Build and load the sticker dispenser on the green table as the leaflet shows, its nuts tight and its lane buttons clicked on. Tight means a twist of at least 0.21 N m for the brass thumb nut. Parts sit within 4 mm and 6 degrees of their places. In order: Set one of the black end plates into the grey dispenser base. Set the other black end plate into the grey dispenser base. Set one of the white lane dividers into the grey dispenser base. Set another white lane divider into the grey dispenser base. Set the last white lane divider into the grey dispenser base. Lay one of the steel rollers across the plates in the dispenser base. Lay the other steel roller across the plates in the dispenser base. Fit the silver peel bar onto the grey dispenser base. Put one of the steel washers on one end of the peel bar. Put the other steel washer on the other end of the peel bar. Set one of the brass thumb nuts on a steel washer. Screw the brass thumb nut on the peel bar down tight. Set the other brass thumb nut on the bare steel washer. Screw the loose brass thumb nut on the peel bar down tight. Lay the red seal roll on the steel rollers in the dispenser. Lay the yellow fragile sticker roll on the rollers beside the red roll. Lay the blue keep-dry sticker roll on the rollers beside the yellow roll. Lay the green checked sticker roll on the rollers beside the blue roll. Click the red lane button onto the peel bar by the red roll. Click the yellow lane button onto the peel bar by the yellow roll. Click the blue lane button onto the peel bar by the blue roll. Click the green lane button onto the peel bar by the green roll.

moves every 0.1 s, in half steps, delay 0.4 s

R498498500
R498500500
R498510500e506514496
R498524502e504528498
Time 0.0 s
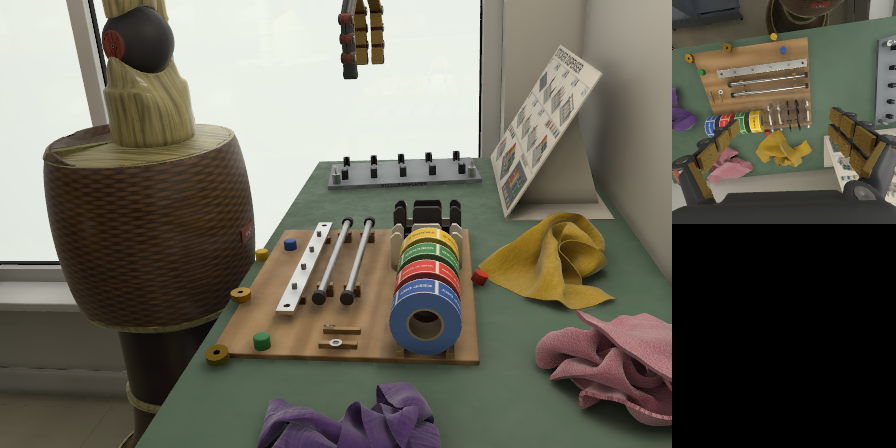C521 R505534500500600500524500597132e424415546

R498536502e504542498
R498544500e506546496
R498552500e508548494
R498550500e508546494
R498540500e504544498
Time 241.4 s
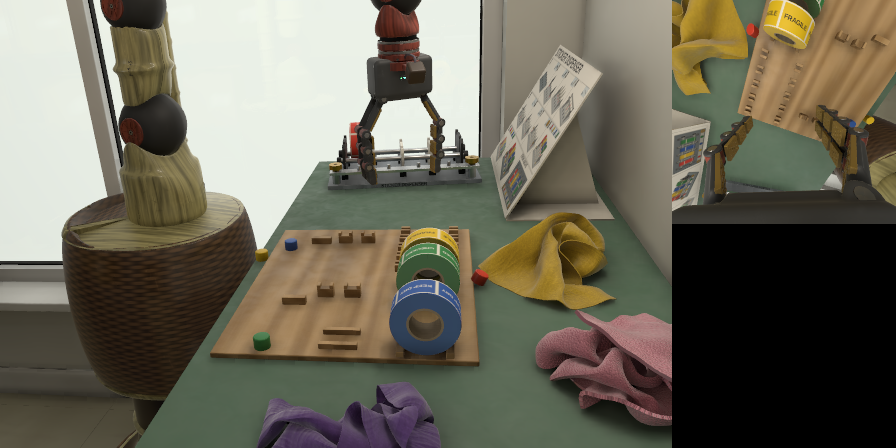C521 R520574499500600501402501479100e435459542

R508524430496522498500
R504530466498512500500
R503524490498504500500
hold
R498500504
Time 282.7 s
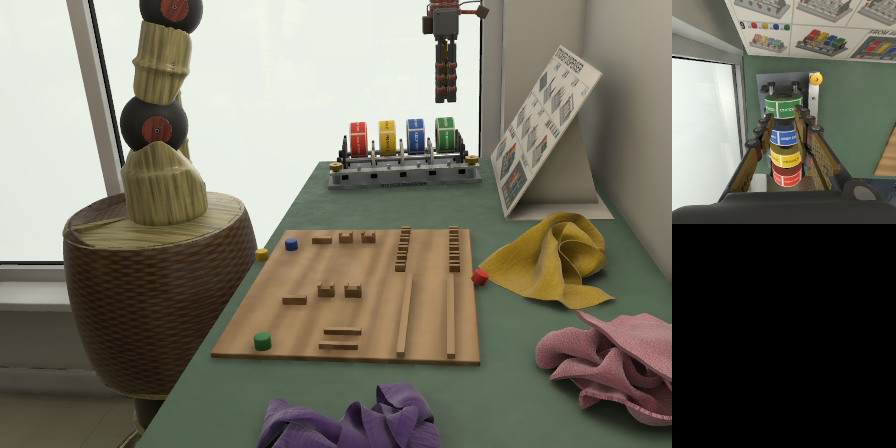C521 R554564613500600500494500400032e457468578

R498478498
R498490500
hold
hold
hold
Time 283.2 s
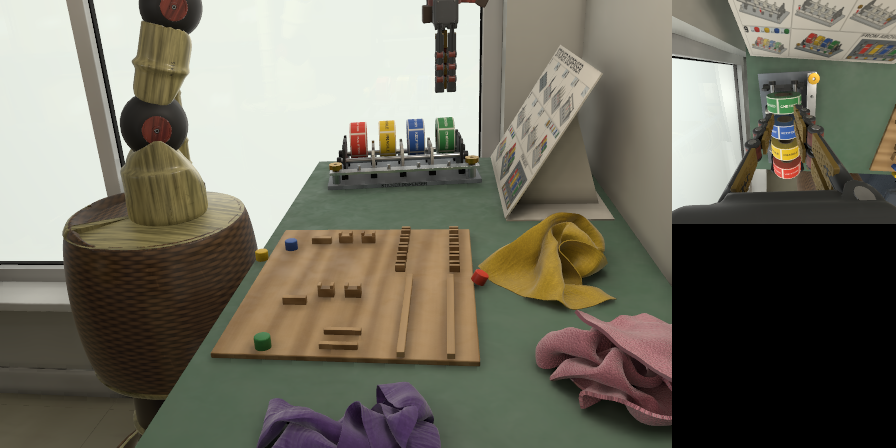C521 R554558613500600500494500400032e456467578

hold
R498496496500504500500
R498496492500506500500
R501496490500510500500
R501496488500514500500
R503496486500518500500
R505496482500520500500
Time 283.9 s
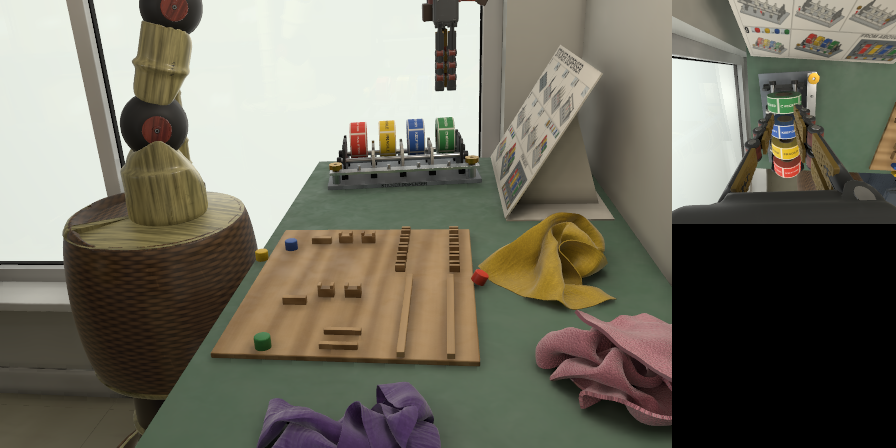C521 R554558613500600500492500400032e456467578

R505496480500524500500
R505496478500528500500
R505496474500532500500
R508496472500534500500
R508496470500538500500
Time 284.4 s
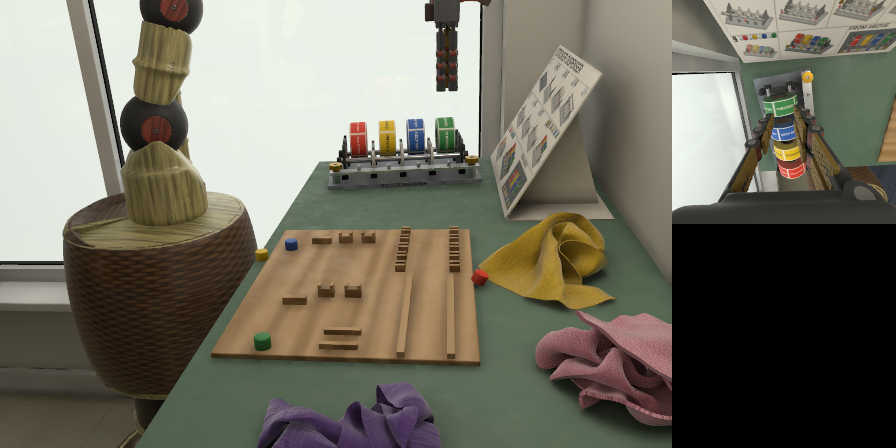C521 R556558610500600500478500402032e457467576

R508496468498542500500
R508496464498544500500
R510496460498546500500
R510496458500550500500
R510496457500554500500
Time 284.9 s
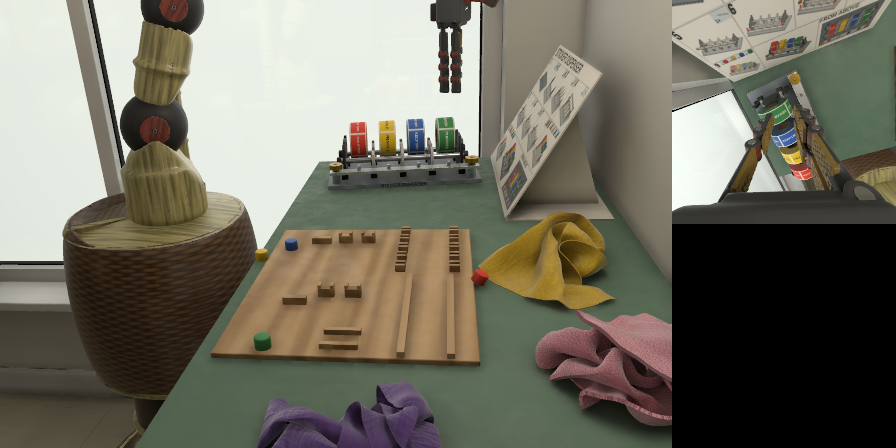C521 R558558604499600501452500412032e458467575

R508496456498556500500
R508494454498558500500
R509496450498560500500
R509496448498562500500
R509498446498566502500
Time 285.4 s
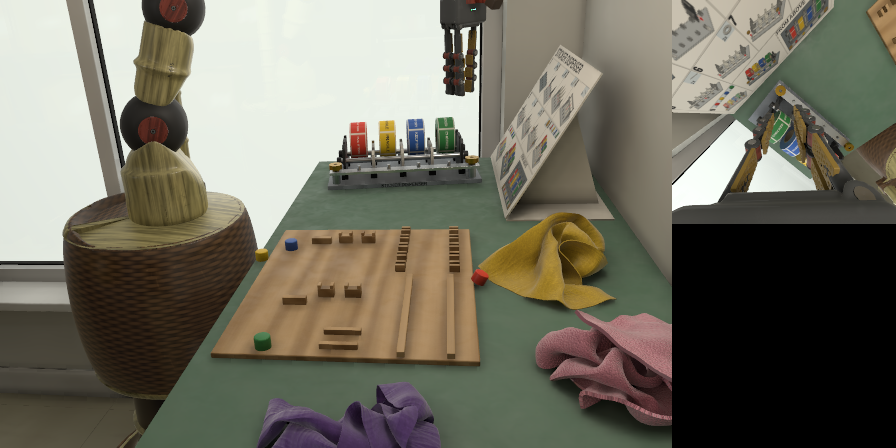C521 R561558593499600500417499445032e460468571

R509496444498568502500
R507498442498570500500
R505496442498572500500
R503494440498572500500
R505494438496574500500
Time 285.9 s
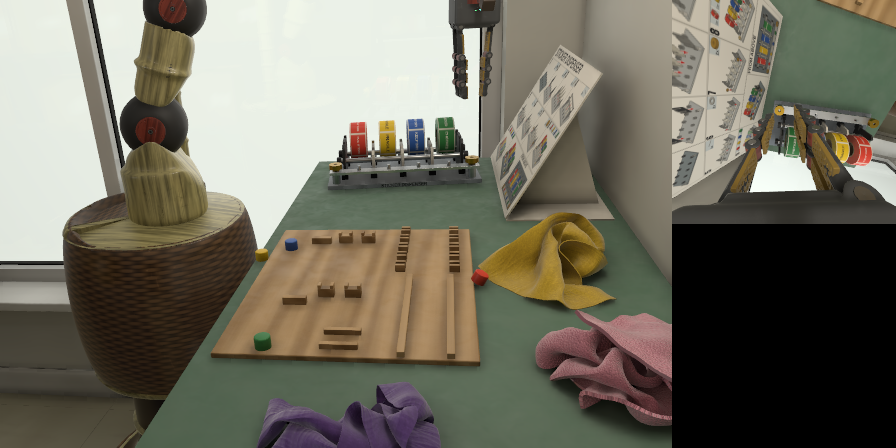C521 R564557581498600500400498492032e462468567

R503496438496576500500
R501496436496578500500
R502496434498578500500
R500496434498578500500
R498498434496578500500
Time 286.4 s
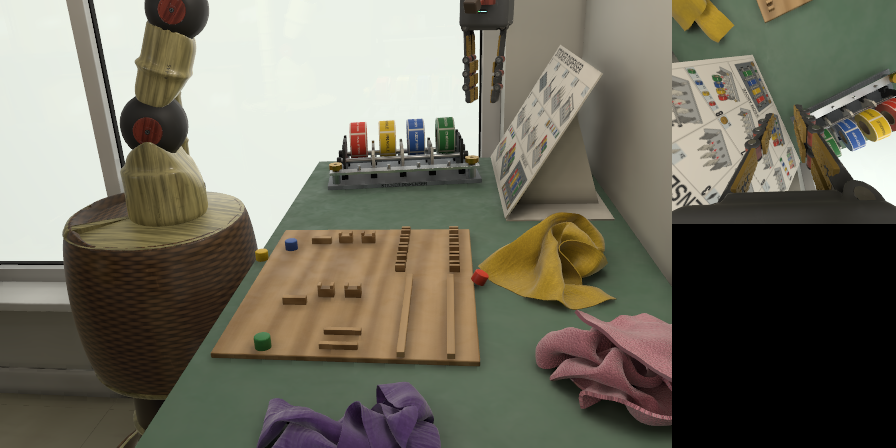C521 R566557566497600499416498554032e464469562

R498496434496580502500
R496496434496580502500
R494496432496580500500
R492498431496580500500
R490496431496582500500
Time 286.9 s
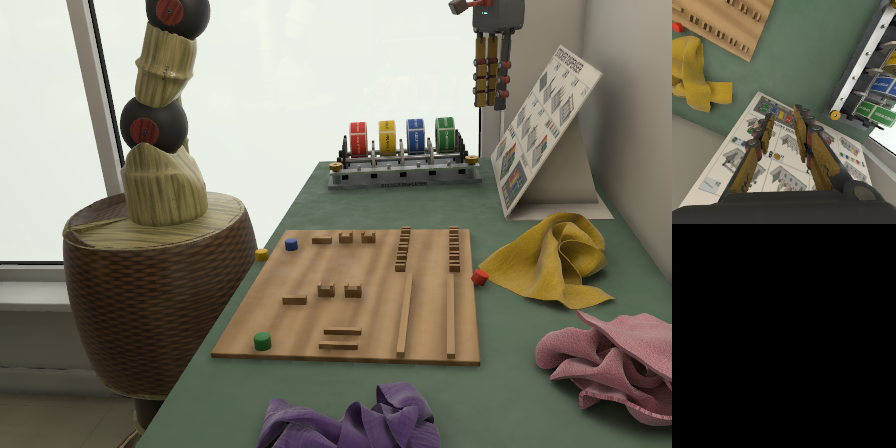C521 R567557548497600499478500597032e465470554

R490496433496580500500
R490496435496580500500
R488498435494578502500
R486498435494578502500
R485498437496576500500
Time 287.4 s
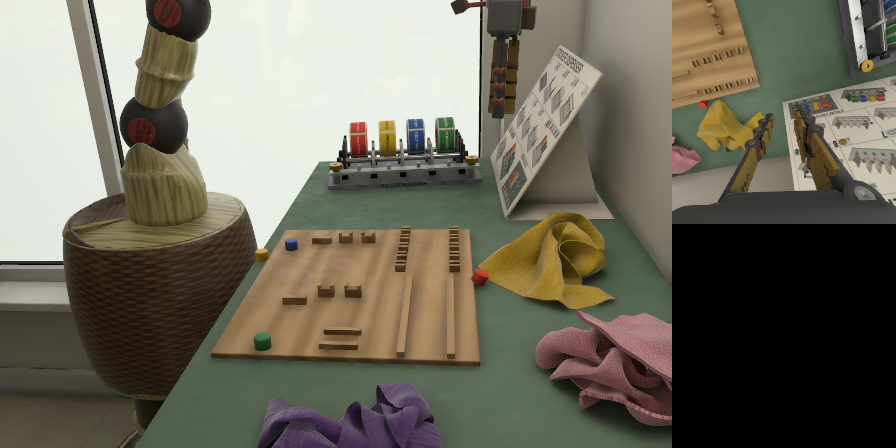C521 R566557532495600500542502591032e466471549

R483496437496576500500
R481496439496574500500
R481498441494574502500
R481498441494572502500
R481498445496570502500
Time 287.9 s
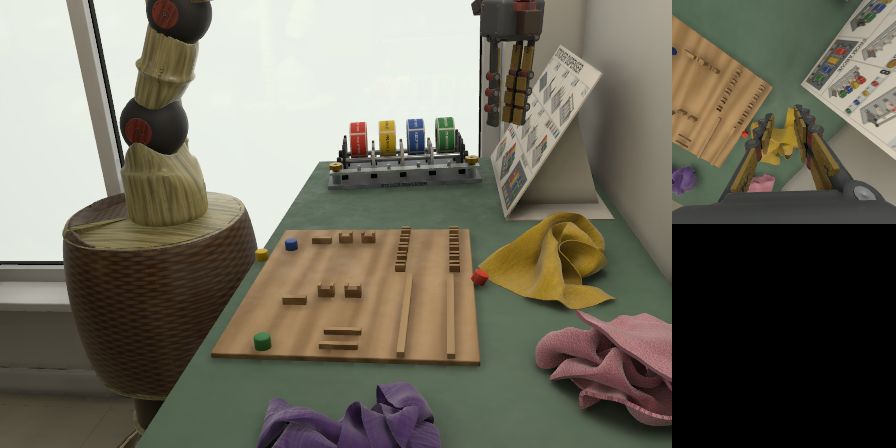C521 R564557516494600499591505542032e466472542

R481496447496568500500
R481496449496564500500
R479496451494562500500
R479498453496560502500
R480498455496558502500
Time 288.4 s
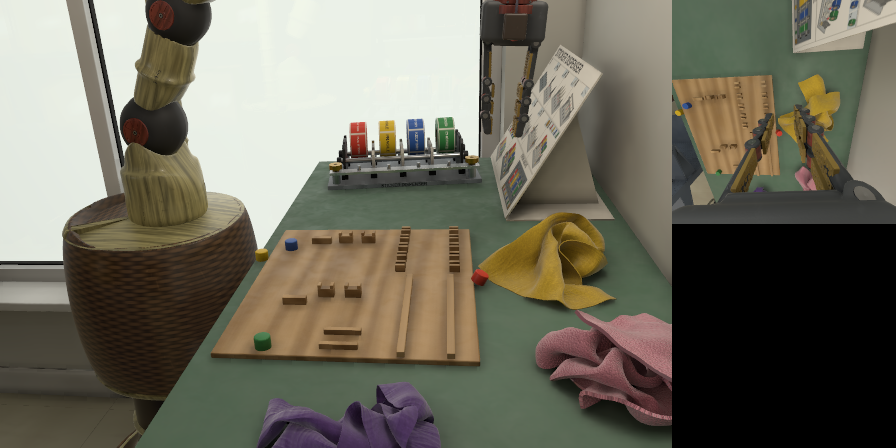C521 R559557499493600500596507471032e465473535

R480498457496556502500
R480496461496552500500
R480496463496550500500
R480496465496548502500
R482498467496544502500
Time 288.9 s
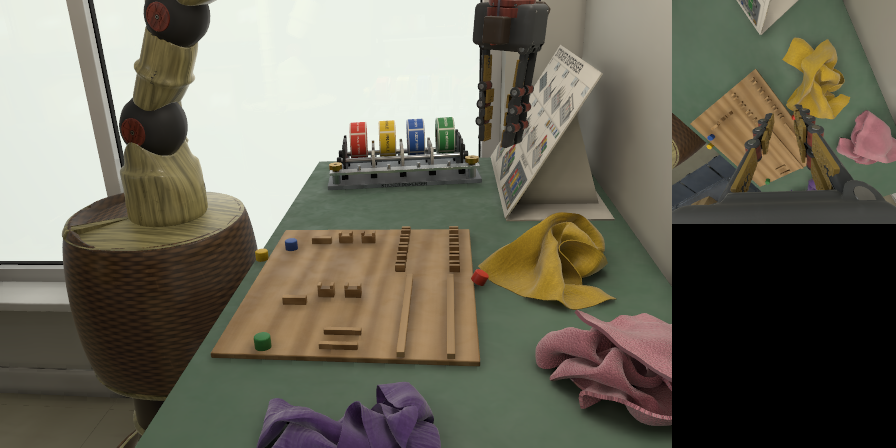C521 R554557486492600501566506425032e464474530

R484498469496540502500
R483498473496536500500
R485496477496534500500
R485496479498532500500
R487496481498528502500
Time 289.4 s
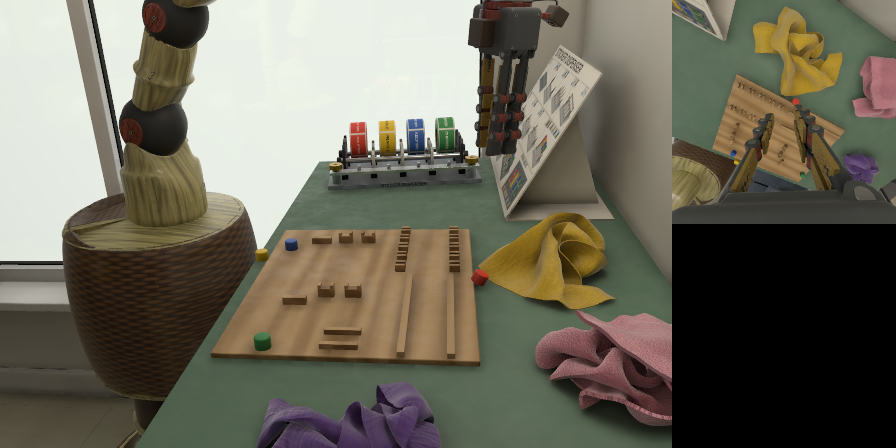C521 R550557477492600501532504405032e463474526

R489498483498524502500
R491496487498520500500
R491496489498516500500
R490496493498512500500
R494498496498510500500
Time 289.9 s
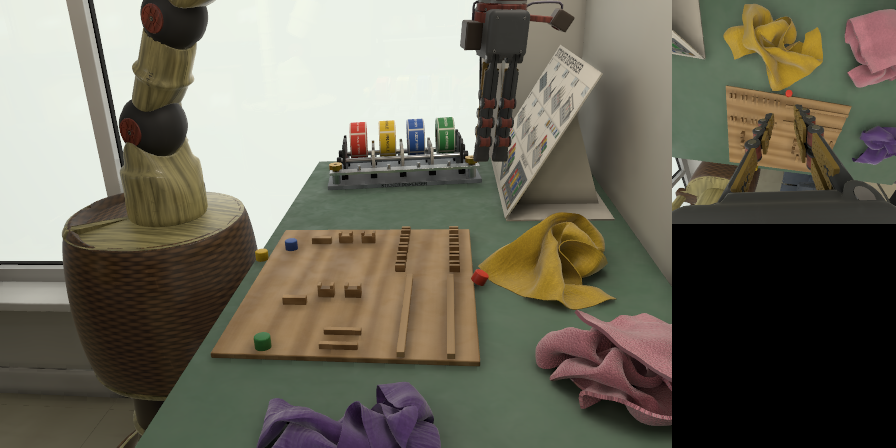C521 R547558470491600501500501400032e462475523

R496498498
R498496500500502500500
hold
hold
hold
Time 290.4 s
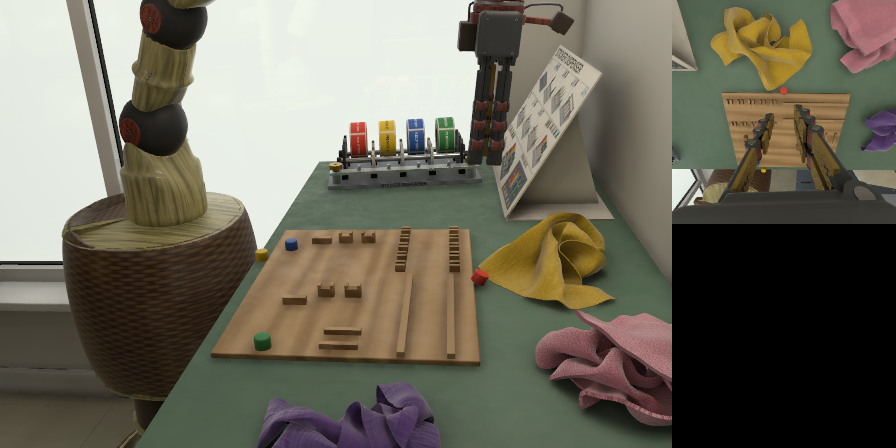C521 R545558468492600501488500401032e462474522

hold
hold
R498496506
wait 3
R498510502
R498528502
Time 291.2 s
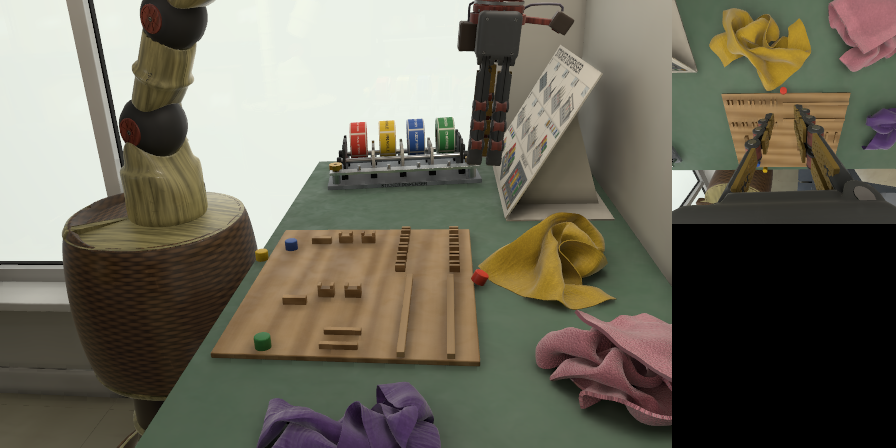C521 R545558468491600501487500401032e462475522

R498556502
R498580502
R498598502
R498602500498502500500
R498598500
R498588502
